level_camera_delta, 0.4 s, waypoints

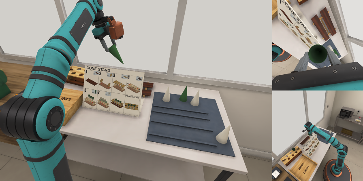R -142 295 788, 28 95 9, 55 -24 80, 55. Camera 700, 0 61 79, 100 -1 0

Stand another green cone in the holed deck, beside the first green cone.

R375521623515514530496
